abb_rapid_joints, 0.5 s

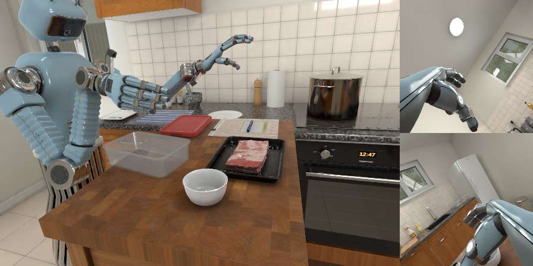R joints 34 11 -8 141 -23 -94 93, 549 -166 239, 79 52 -32, 57 -82 7, 108, tips 16 23 126, 25 155 127, 7 155 127, -11 156 122, -28 156 103. L joints 30 52 -3 107 -7 -27 40, 676 322 280, 86 22 -47, -51 21 -84, 103, tips 16 -59 127, 26 -176 117, 6 -181 122, -14 -177 115, -33 -165 94. Torso joints 390. Camera 846 -726 339, -31 89 -33, 95 31 -6
T_ROB_R: MoveAbsJ [34.3,10.8,-8.0,140.9,-23.1,-94.5,92.7], vmax, fine, tool0;
T_ROB_R: g_MoveTo 108.0;
T_ROB_R: Set_thumb [16.1,22.8,126.3];
T_ROB_R: Set_index [24.9,155.3,127.3];
T_ROB_R: Set_middle [6.5,155.1,127.3];
T_ROB_R: Set_ring [-11.4,155.8,122.5];
T_ROB_R: Set_little [-28.0,155.9,103.0];
T_ROB_L: MoveAbsJ [29.8,52.2,-2.6,107.1,-7.3,-26.8,39.9], vmax, fine, tool0;
T_ROB_L: g_MoveTo 103.4;
T_ROB_L: Set_thumb [16.0,-58.7,127.5];
T_ROB_L: Set_index [26.2,-175.7,116.9];
T_ROB_L: Set_middle [5.9,-181.5,122.4];
T_ROB_L: Set_ring [-13.7,-176.7,114.8];
T_ROB_L: Set_little [-33.1,-164.6,94.4];
Set_torso [389.9];

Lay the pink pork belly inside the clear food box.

T_ROB_R: MoveAbsJ [34.3,10.8,-8.0,141.0,-23.0,-94.4,92.7], vmax, fine, tool0;
T_ROB_L: MoveAbsJ [52.2,33.4,-19.5,87.8,21.5,-53.9,45.3], vmax, fine, tool0;
T_ROB_L: Set_thumb [15.9,-58.8,127.5];
T_ROB_L: Set_index [26.2,-175.8,116.8];
T_ROB_L: Set_ring [-13.3,-176.1,115.6];
T_ROB_L: Set_little [-33.3,-165.2,93.9];
